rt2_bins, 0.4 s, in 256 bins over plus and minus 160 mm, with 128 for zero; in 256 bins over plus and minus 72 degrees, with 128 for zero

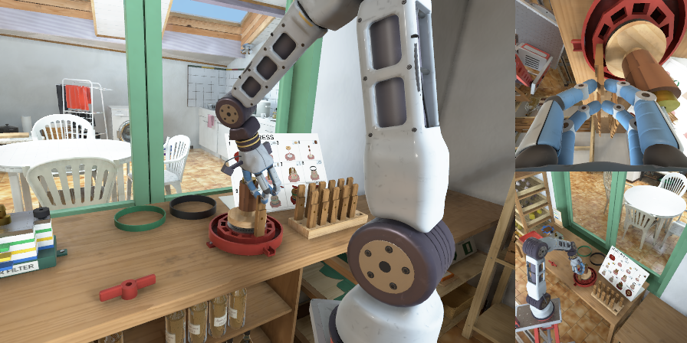R 484 -331 162, -34 -25 -91, 59 -81 0, 8, tips 19 -12 146, 18 12 146, -18 8 145, -18 -8 145. Camera 498 414 437, 2 -96 -28, -100 -4 7

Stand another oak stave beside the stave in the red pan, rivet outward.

0 124 126 141 128 128 128 218 128 124 128 128 131 128 128 134 129 128 122 129
